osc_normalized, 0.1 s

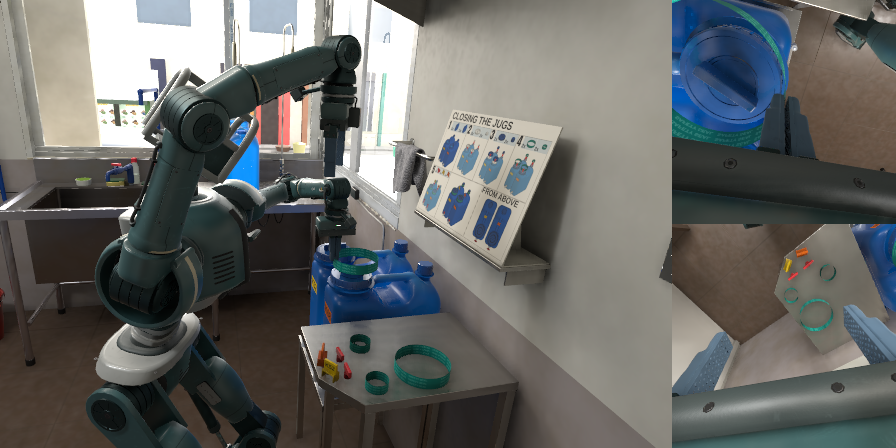R 352 -23 1316, 0 0 -100, 0 100 0, 110. L 320 318 975, 0 2 -100, -92 -39 -1, 2. Base. Camera 467 -880 1482, -12 94 -32, 99 14 6

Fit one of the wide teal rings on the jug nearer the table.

[0.000, 0.000, 0.000, 0.000, 0.000, 0.000, -1.00, -0.007, 0.006, 0.003, 0.008, 0.001, 0.000, 1.00, 0.000, 0.000, 0.000]
